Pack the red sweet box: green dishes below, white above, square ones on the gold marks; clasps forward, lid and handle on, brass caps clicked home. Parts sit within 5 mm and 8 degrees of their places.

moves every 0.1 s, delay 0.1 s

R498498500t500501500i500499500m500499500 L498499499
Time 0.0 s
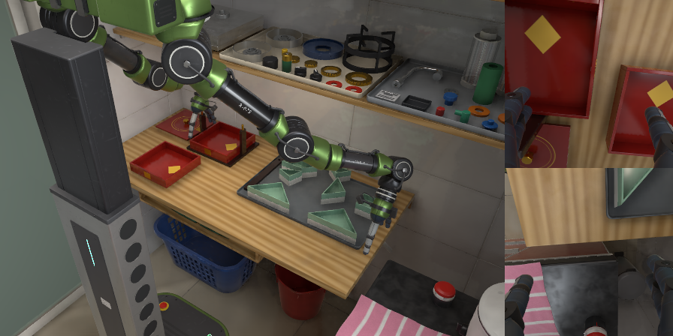C536 R596759508500600500558500581127t500425646i512574647m488574647e527670515 L446758679500600500442500419126t500575645i512426647m488426647e409671627

R500498503501504497500t500509500i500491500m500491500 L496504496499495497500
R504499508502511493500t500512500i500488500m500488500 L493512490498487494500
R508499514504521488500t500511500i500489500m500489500 L489520484497476489500
R511497519506530484500t500510499i500490499m500490499 L485525479496466484500
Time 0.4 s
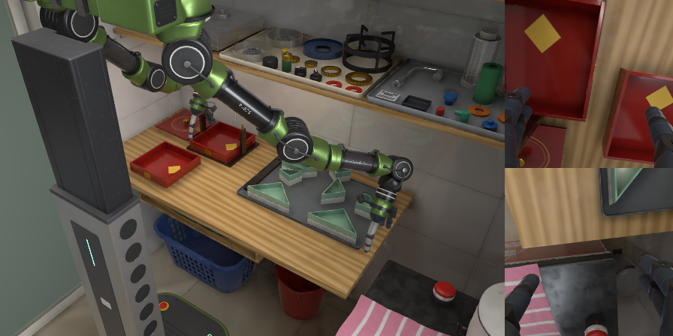C536 R598759510504600501563497577112t500435646i512564647m488564647e526671515 L445760677503600499448501415126t500575645i512426647m488426647e407673627

R512494522507538482500t500511500i500489500m500489500 L481520478497458482500
R511492523508543481500t500511500i500489500m500489500 L477511479498453481500
R508490522509547484500t500512500i500488500m500488500 L470494480500449483500
R504488521510549486500t500511500i500489500m500489500 L462477479501447485500
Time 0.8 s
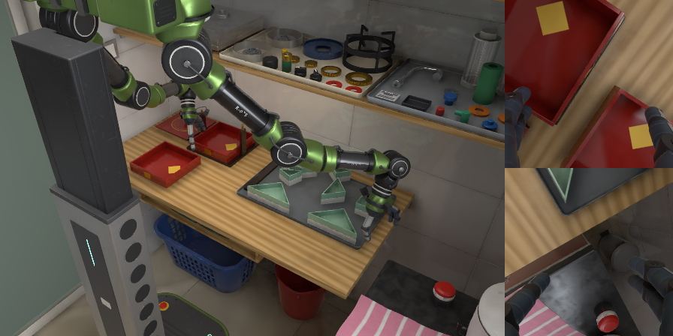C536 R603757517524597502586478545088t500447646i512551647m488551647e522675515 L440766671522598502491504400126t500575645i512426647m488426647e393685616

R499486521511550490500t500511500i500489500m500489500 L454462473502448490500
R493485521512550494500t500511500i500488500m500488500 L447453466501451495500
R486483521513550498500t500512500i500488500m500488500 L443451459499455500500
R480482522514550502500t500512500i500488500m500488500 L442454454496459504500
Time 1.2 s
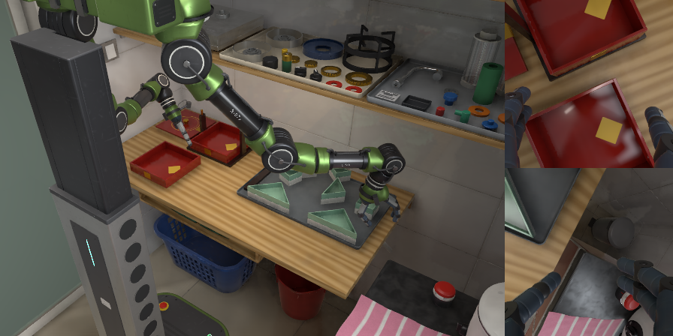C536 R603753523534594496593465492061t500460646i512538647m488538647e516680515 L426755664526595517545504411126t500575645i512426647m488426647e376697592

R473481524514549506500t500512500i500488500m500488500 L446462452493464506500
R468479526514547510500t500513500i500488500m500488500 L452470453491469508500
R464478526513542514500t500513500i500487500m500487500 L460478459491475508500
R463479525512537515500t500504499i500497499m500497499 L468484465491480507500
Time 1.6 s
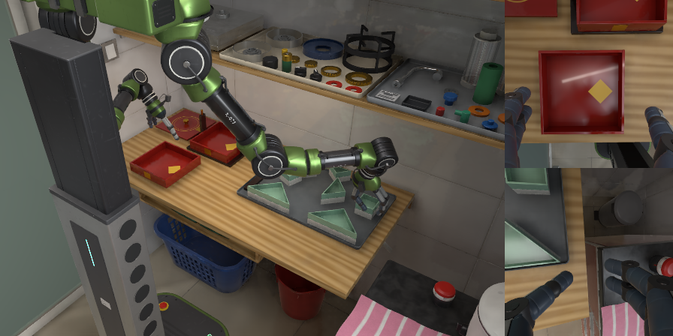C536 R595747531526596493576475440033t500475646i512524647m488524647e509684515 L409743650513597518576502435126t500575645i512426647m488426647e369699569

R467480522511530515500t500513496i500490497m500490497 L478490475493487505500
R470483518509523513500t500503499i500498499m500498499
R478487513507516510500t500512497i500491498m500491498 L493498493498497501500
R486492507t500498502i500499502m500499502
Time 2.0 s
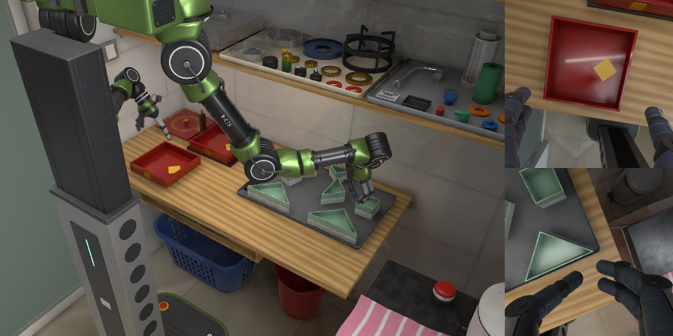C536 R585742539510600499555494417015t500485644i512517645m488517645e504687514 L402740642505599513584503446126t500575645i512426647m488426647e367698561

Rt500504499i500497500m500497500
Rt500512495i500491497m500491497
Rt500497501i500501500m500501500
hold
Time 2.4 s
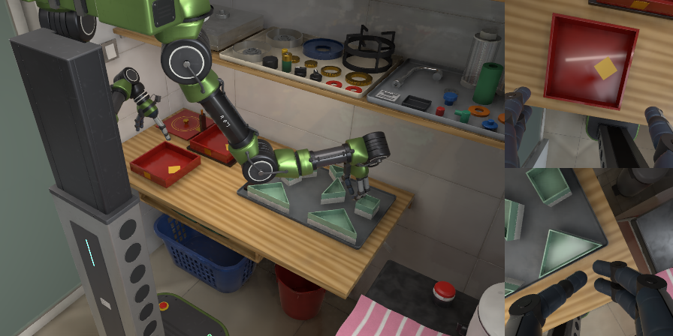C536 R583740540506600501551498414007t500489643i512513645m488513645e503688514 L401740642505599513585502447126t500575645i512426647m488426647e367698560

L499500500
hold
Ri500501501m500501501
R498498499 L498500500
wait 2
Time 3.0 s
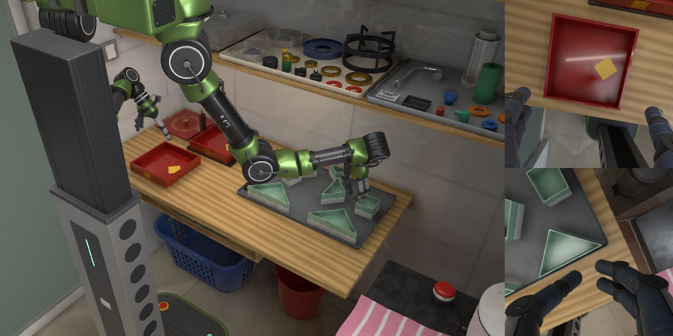C536 R583740540506600501551498414016t500484645i512516647m488516647e503688514 L401740642505599513585502447126t500575645i512426647m488426647e367698560

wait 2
R499502500 L498502500
R499508500e500508501 L499508500e500509501
R499516500e500517501 L499517500e500518501
R498525500e500525500 L499526499e500525500
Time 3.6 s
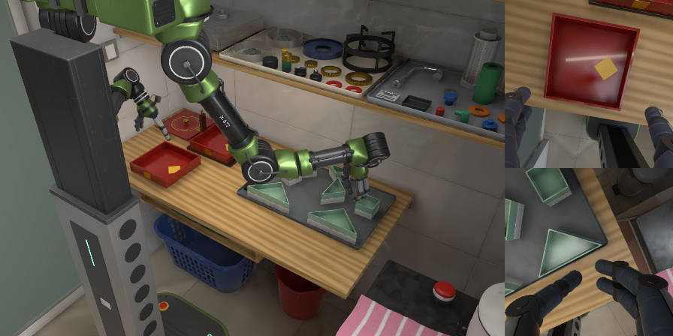C536 R583741540506600501551498414016t500483645i512516647m488516647e502689514 L401741642505599513585502447126t500575645i512426647m488426647e367698560

R498531500e500528500 L499532500e500528500
R499532500e500528500 L499533500e500528500
R499531499e500528500 L498532500e500528500
R499527499e501528500 L498528499e500528500
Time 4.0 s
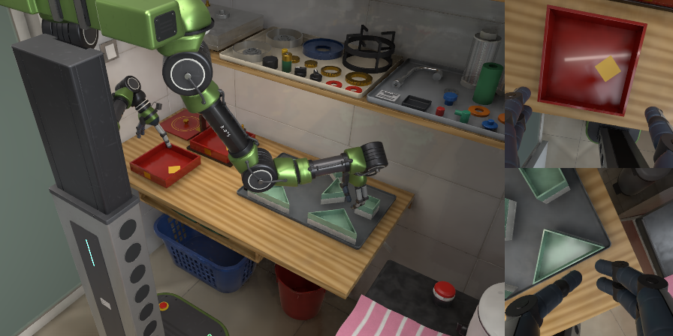C536 R583750540506600501551498414016t500483645i512516647m488516647e502697514 L401750642505599513585502447126t500575645i512426647m488426647e367706560

R499527499e500528500 L498527499e500528500
R499526500e500528500 L499527499e500528500
R499524500e500528500 L499524500e500528501
R499517500e501524501 L499517500e500525502
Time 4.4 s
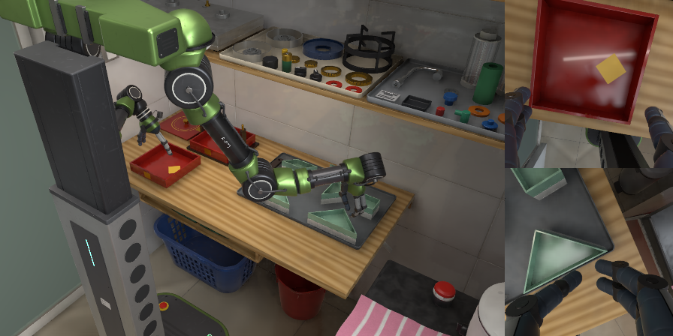C536 R583759540506600501551498414016t500483645i512516647m488516647e502706514 L401759642505599513585502447126t500575645i512426647m488426647e367715560

L499509500
hold
hold
hold
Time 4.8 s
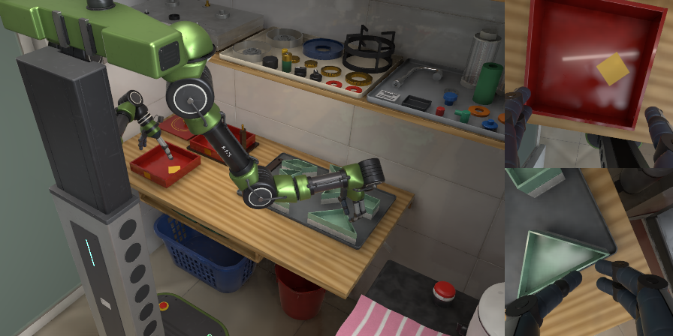C536 R583764540506600501551498414016t500483645i512516647m488516647e502712514 L401764642505599513585502447126t500575645i512426647m488426647e367721560

hold
B505506500
B513517500
B523529500
B530538500
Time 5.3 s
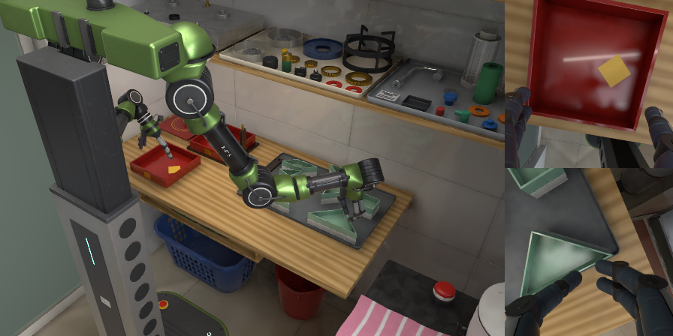C536 R582764542506600502551499414016t500483645i512516647m488516647e501712518 L401763644505599513585503447126t500575645i512426647m488426647e366721564

B535544499
B536547499
B535546500
B531540500
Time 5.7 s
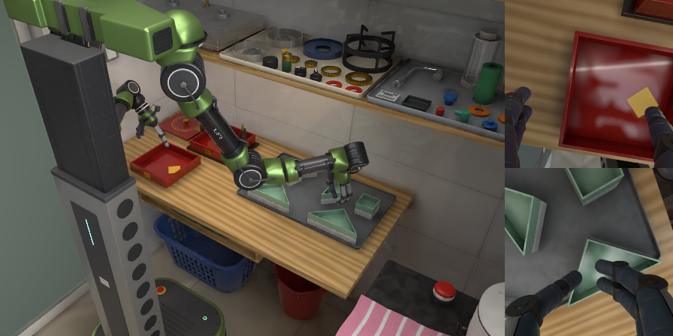C536 R575763566506600501551498414016t500483645i512516647m488516647e495712539 L394764668505599512585502447126t500575645i512426647m488426647e360721587

B525531500
R500500496 B517521500
B507510500
hold
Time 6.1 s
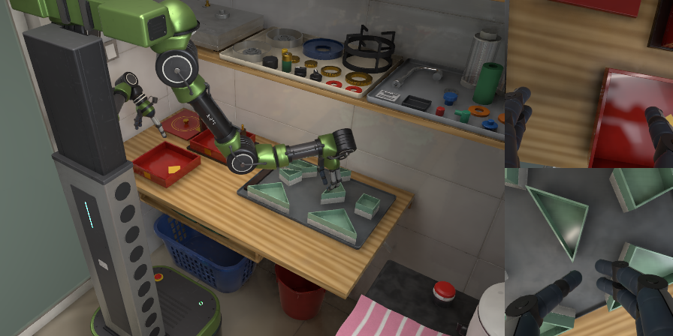C536 R570763583506600501551497414016t500483645i512516647m488516647e490712557 L388764686505599512585502447126t500575645i512426647m488426647e355721603

hold
hold
hold
hold
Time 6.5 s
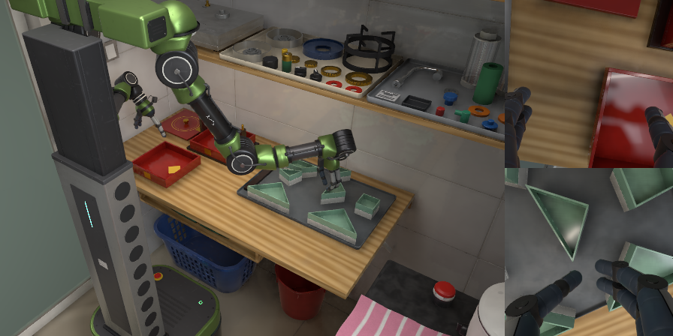C536 R570764582506600502551498414016t500483645i512516647m488516647e489712557 L389763684505599513585503447126t500575645i512426647m488426647e355721604

hold
hold
hold
hold
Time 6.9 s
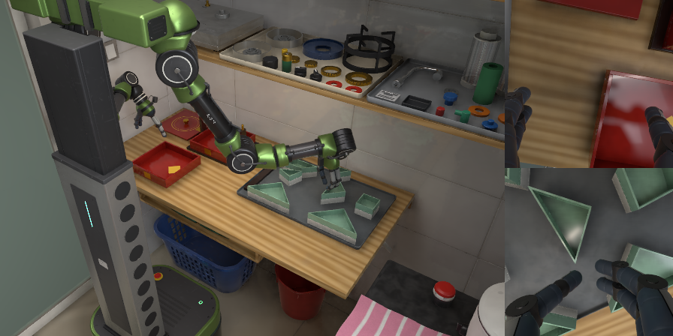C536 R570764583506600501551498414016t500483645i512516647m488516647e490712557 L389764686505599512585502447126t500575645i512426647m488426647e355721604

hold
hold
hold
R502500512497493499500 L499488499499492500500
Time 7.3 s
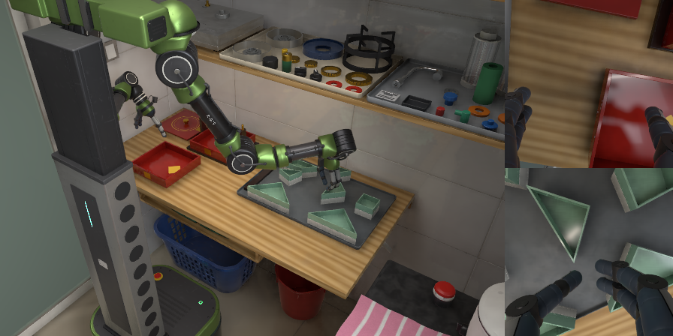C536 R570764583506600501551498414016t500483645i512516647m488516647e490712557 L389764685505599513585502447126t500575645i512426647m488426647e355721604

R505502524494485498500 L500475497498483501500
R508507535491476497500 L501460496496471501500
R510512540489472496500 L502452495494462500500
R509515538490473495500 L502448495493457499500
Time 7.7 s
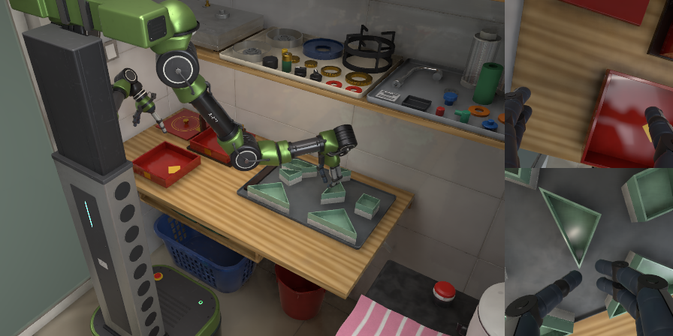C536 R572765588508600497561493421016t500483645i512516647m488516647e493710561 L389758685502599511591503460126t500575645i512426647m488426647e354721603

R507516532492479496500 L503447494493455499500
R504511521495487497500 L503451493493459498500
R501505511498493498500 L503456491495464498500
L504465488496473498500
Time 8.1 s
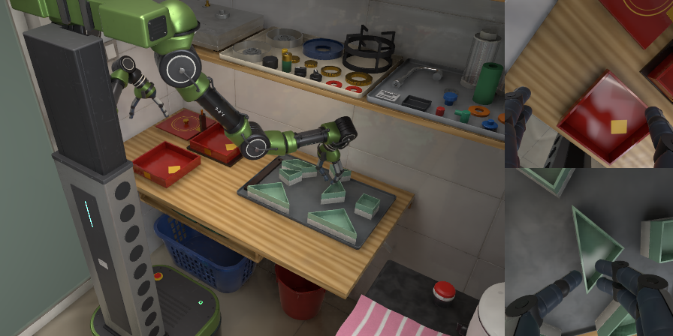C536 R575770599513599490578483440016t500483645i512516647m488516647e499705568 L390741683499600504600501505126t500575645i512426647m488426647e354721603

L505475487497481498500
L504485490
hold
L500497498500498500500
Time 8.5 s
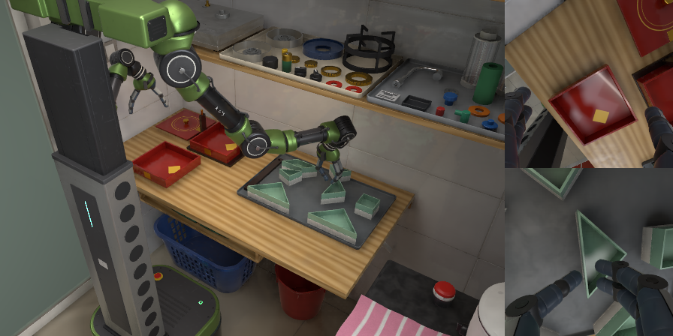C536 R575770600514598490579482442016t500483645i512516647m488516647e499704569 L391732679500600500595500530126t500575645i512426647m488426647e353721604

hold
hold
R499499499
hold
hold
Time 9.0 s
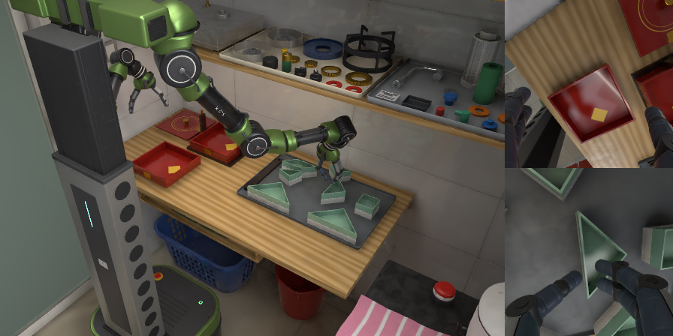C536 R575770600514598490579482442016t500483645i512516647m488516647e499704569 L392731679500600500595500532126t500575645i512426647m488426647e353721603

L498500499
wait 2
R498511500
R497522499
R497530499
R498529499
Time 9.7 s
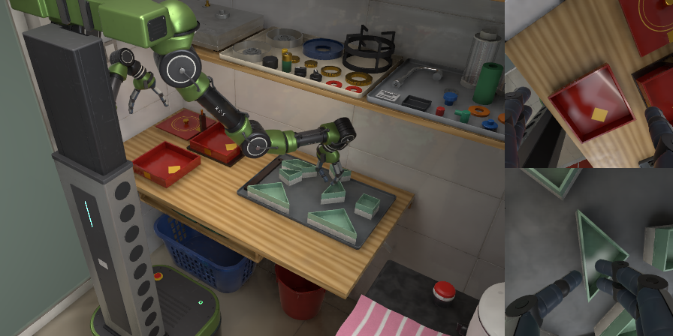C536 R575773600514598490579483442016t500483645i512516647m488516647e499704569 L391732679500600500595500532126t500575645i512426647m488426647e353721603

R498520500
hold
hold
R499500499
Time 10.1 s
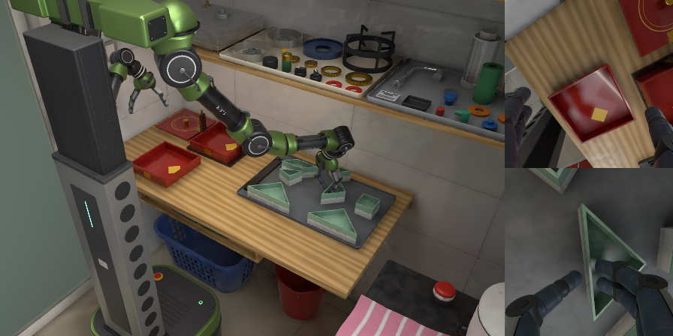C536 R575781600514598490579483442016t500483645i512516647m488516647e500703569 L392732679500600500595500532126t500575645i512426647m488426647e353721603

hold
hold
Rt500504500i500495500m500495500
hold
Rt500504500i500495500m500495500
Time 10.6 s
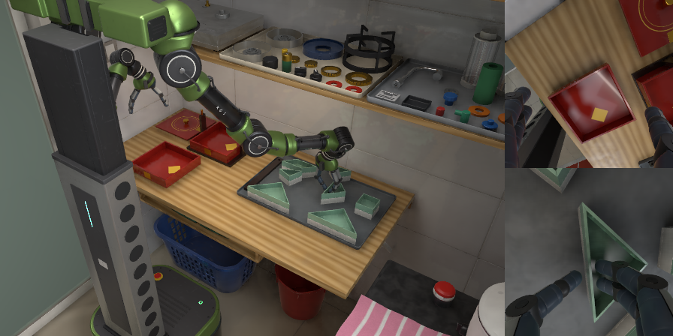C536 R575781600514598490579482442014t500484645i512515647m488515647e500703569 L392732679500600500595500532126t500575645i512426647m488426647e353721603

Rt500504500i500494500m500494500
Rt500504500i500494500m500494500
R499499500t500504500i500494500m500494500
Rt500505500
